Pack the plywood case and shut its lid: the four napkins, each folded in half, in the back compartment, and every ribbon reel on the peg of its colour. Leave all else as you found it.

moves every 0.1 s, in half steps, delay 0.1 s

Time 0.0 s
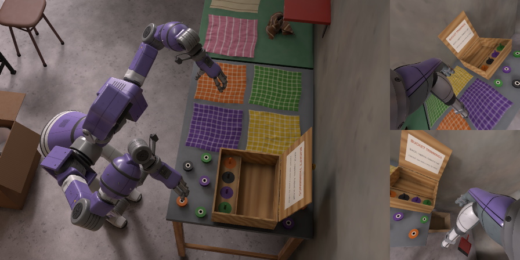C561 R474858391500600500588500452096t515488623i521606624m504606625r487607622e404848358 L507860504500600500412500548096t515512623i521394624m504394625r487393622e448855563

hold
B503502505
B510506517
B520511534
B529517551
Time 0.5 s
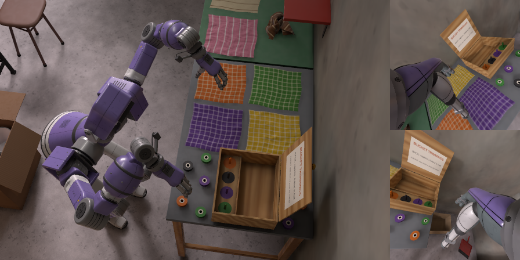C561 R478858394500600500589500455096t515488623i521606624m504606625r487607622e408848359 L508859509500600500411500545096t515512623i521394624m504394625r487393622e448855564

B536521561
B540525569
B539525568
B537523566
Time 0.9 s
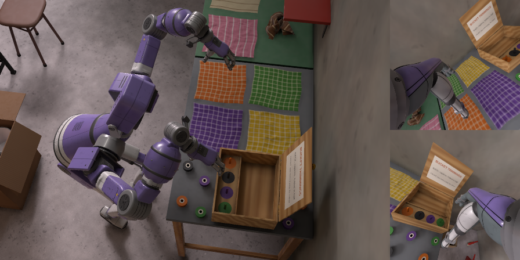C561 R509858416500600500596500472096t515488623i521606624m504606625r487607622e443848368 L517860534500600500404500528096t515512623i521394624m504394625r487393622e447855577

B532519557
B525515544
B516510528
hold
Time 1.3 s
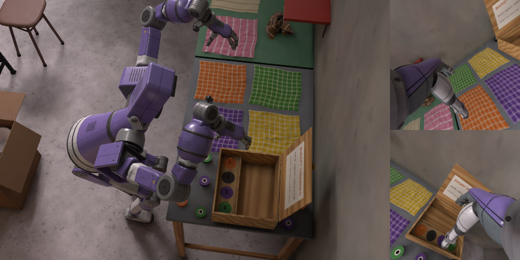C561 R531858439500600500599500487096t515488623i521606624m504606625r487607622e475848383 L521860557500600500401500513096t515512623i521394624m504394625r487393622e444855590

hold
hold
hold
hold
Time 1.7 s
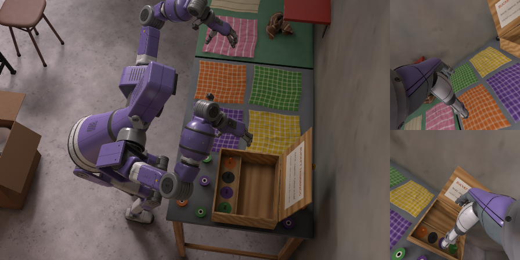C561 R531858440500600500599500488096t515488623i521606624m504606625r487607622e478848385 L520859558500600500401500512096t515512623i521394624m504394625r487393622e443855591

hold
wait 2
L501502502
L505504509498498499500
L508512521494494500500
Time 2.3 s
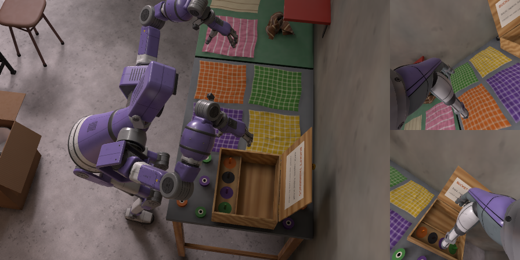C561 R531858441500600500599500488096t515488623i521606624m504606625r487607622e479848385 L520860559500600500401500512096t515512623i521394624m504394625r487393622e443855591

L514520535489490499500e499526511
L521530546485486498500e498538515
L528542554481484499500e503550518
L535558559479484500500e511560518
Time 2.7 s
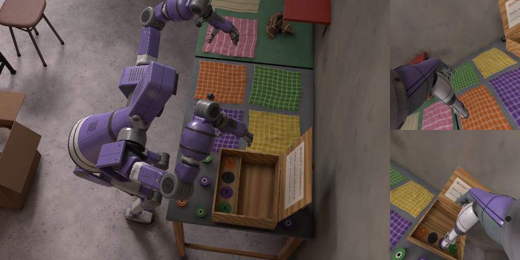C561 R531858441500600500599500488096t515488623i521606624m504606625r487607622e479848385 L523864565501600493400502505096t515512623i521394624m504394625r487393622e443861593

L544574558478482502500e515570517
L552588550478482502500e527578513
L562598534478486504500e538584508
L571610515479488506500e551582498
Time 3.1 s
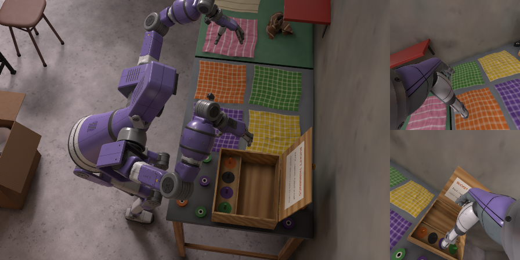C561 R531858441500600500599500488096t515488623i521606624m504606625r487607622e479848385 L532878576502597477400501493096t515512623i521394624m504394625r487393622e446875597

L579614492484492509500e560576491
L587616469488496508500e571574480
L591606441491502507500e579564469
L593600418498506507500e586554459
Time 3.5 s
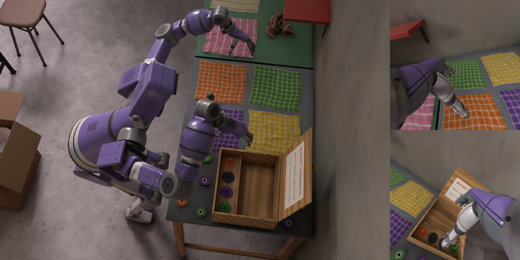C561 R531858441500600500599500488096t515488623i521606624m504606625r487607622e479848385 L548902575499593464401494487096t515512623i521394624m504394625r487393622e459892595

L592586399504508505500e590536452
L588572386509512504500e592524443
L581552382515514500500e588510438
L572536380520516496500e581496435
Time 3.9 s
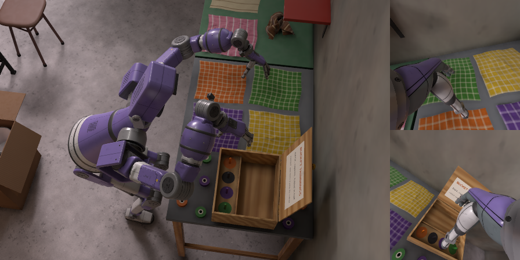C561 R531858441500600500599500488096t515488623i521606624m504606625r487607622e479848385 L567921555492593465401489493096t515512623i521394624m504394625r487393622e478901585

L561522385523516493500e570484439
L553510394524514491500e564480438
L547500403524514489500e554476441
L537494419521512488500e545474448
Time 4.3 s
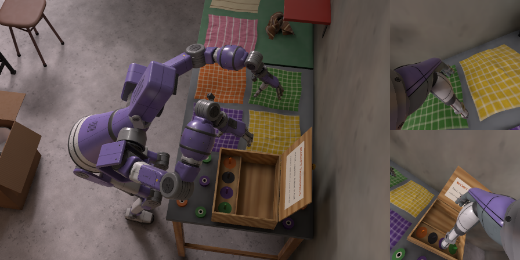C561 R531858441500600500599500488096t515488623i521606624m504606625r487607622e479848385 L581927532491598481400492503096t515512623i521394624m504394625r487393622e495899571

L530490436520510488500e535478455
L523490450518508491500e525478464
L517492464512506492500e518480474
L509494481507504496500
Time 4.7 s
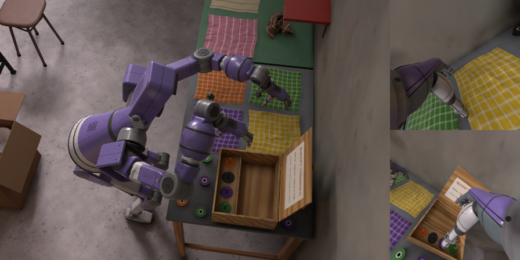C561 R531858441500600500599500488096t515488623i521606624m504606625r487607622e479848385 L588925518498600497401498511096t515512623i521394624m504394625r487393622e503893561

L504496493503502497500
hold
hold
R508508508t500501500i500499500m500499500r500499500 L500502500t500499500i500501500m500501500r500501500
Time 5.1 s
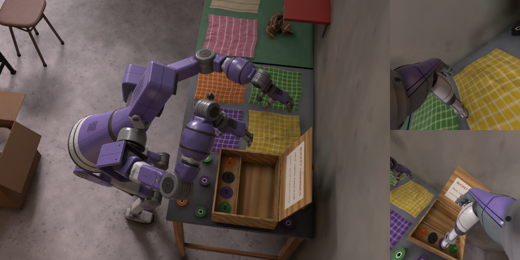C561 R531858441500600500599500488096t515488623i521606624m504606625r487607622e479848385 L589924515500600500401500512096t515512623i521394624m504394625r487393622e504892559

R515518517t500506501i500494501m500493500r500493500 Lt500494501i500506501m500507500r500507500
R525528528t500511501i500488501m500488500r500488500 L500504500t500489501i500511501m500512500r500512500
R533534536t500515501i500486501m500488500r500488500 L500504500t500485501i500514501m500512500r500512500
R545546548t500513500i500488500m500488500r500488500 L498506501t500487500i500512500m500512500r500512500
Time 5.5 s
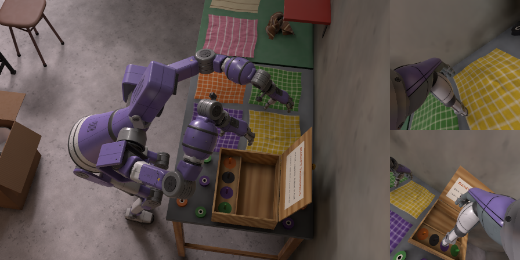C561 R534861444500600500599500488091t515494624i521599625m504600625r488600622e481849387 L589925515500600500401500512091t515506624i521401625m504400625r488400622e504892559

R551554554t500512500i500489500m500488500r500488500 L500508500t500488500i500511500m500512500r500512500
R554558558t500506500i500490500m500488500r500488500 L500508500t500494500i500510500m500512500r500512500
R554560559t500507500i500495500m500495500r500495500 L500508500t500493500i500505500m500505500r500505500
R554558558t500501500i500501500r500496500e531522550 L500506500t500499500i500499500r500504500
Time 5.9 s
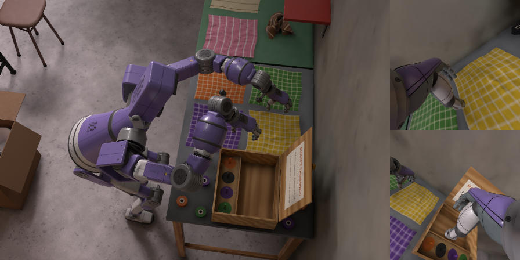C561 R544872455499600500599501488061t515509624i521584626m504585625r488585622e488853396 L589926515500600500401500512061t515491624i521416626m504415625r488415622e504893559

R553558556t500510500i500496500m500498500e527520551 L500508500t500490500i500504500m500501500
R553558554t500501500i500498500e525522551 L498508501t500499500i500502500m500502500
R556564551t500506500i500496500 L498510501t500494500i500504500
R558566537t500498500i500500499 L500510500t500502500i500501500m500502500
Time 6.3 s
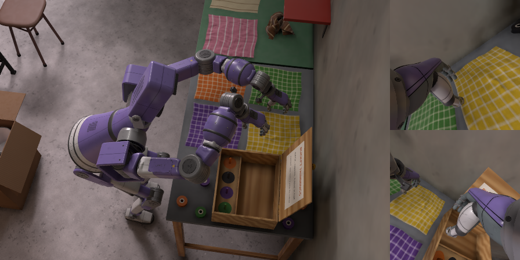C561 R555885467499600500599501488051t515515624i521580626m504582625r488581622e494858407 L589928515500600500401500512051t515485624i521420626m504418625r488419622e503894559

R558572523i500501500 L500512500i500500499
R560576508i500501500 L499512498i500499500
R560576500 L500514500i500499500
R561578495 L500518500
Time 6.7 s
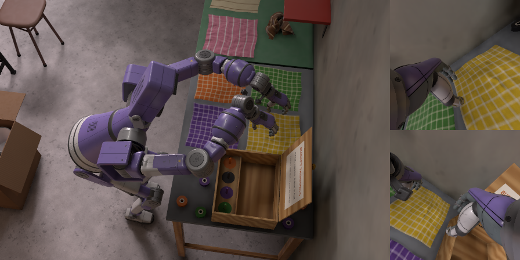C561 R568899473499600500599501488052t515514624i521581625m504581625r488581622e499866416 L589930515500600500401500512051t515486624i521420625m504420625r488419622e503895560

R557576494 L500518500
R553582495e507542525 L500520500
R545588496e507542525 L500522500
R528592496 L500528500
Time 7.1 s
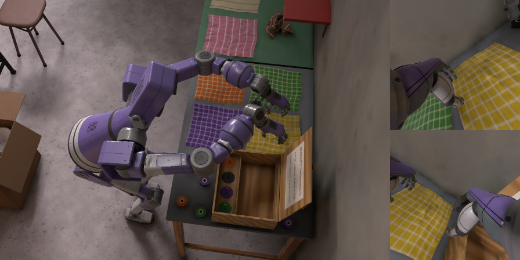C561 R580916472499600500599501488052t515513624i521581625m504581625r488581622e502876422 L589934515500600500401500512052t515487624i521419625m504420625r488419622e503896560

R514592498 L500534500
R506582498 L500532500
R502572499 L500528500
R500552500 L500520500
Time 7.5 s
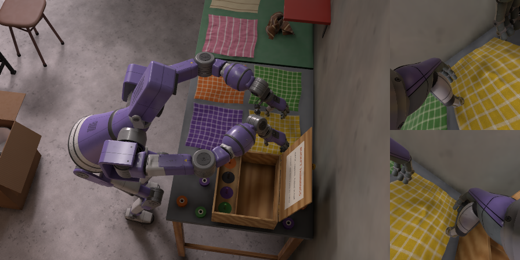C561 R584935471500600500599500488052t515513624i521581625m504581625r488581622e502886424 L589940515500600500401500512052t515487624i521419625m504420625r488419622e503899560

R500538500 L500516500
R500518500
R500508500
hold
